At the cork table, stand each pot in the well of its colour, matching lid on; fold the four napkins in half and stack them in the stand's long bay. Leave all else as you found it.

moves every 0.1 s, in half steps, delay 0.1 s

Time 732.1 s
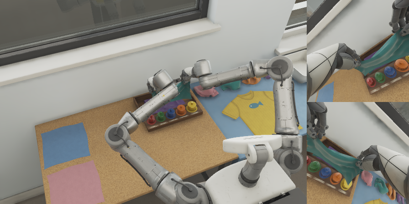C547 R545770541500600500464500593000t522570627i525583635m506569634r489574631e635695484 L503771527499600500537500407000t521436630i527424636m506418634r489424632e459749435

Rt500513492 Lt502480488
Rt500513492 Lt502480488
Rt500513492 Lt502480488
Rt500513492 Lt502480488
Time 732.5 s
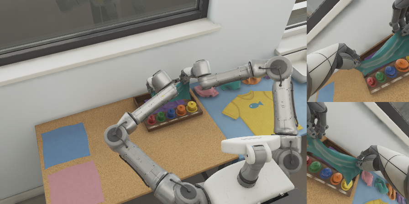C547 R544770541500600500464500593000t522570627i525582635m506569634r489574631e635695484 L502770526500600500537500407000t521436630i527424636m506418634r489424632e459749435

Rt500513492 Lt502480488
Rt500513492 Lt502480488
Rt500513492 Lt502480488
Rt500513492 Lt502480488
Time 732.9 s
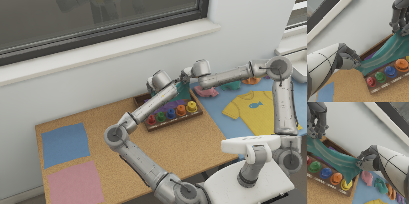C547 R544770541500600500464500593000t522570627i525582635m506569634r489574631e635695484 L502770526500600500537500407000t521436630i527424636m506418634r489424632e459749435

Rt500513492 Lt502480488
Rt500513492 Lt502480488
Rt500513492 Lt502480488
Rt500513491 Lt502480488
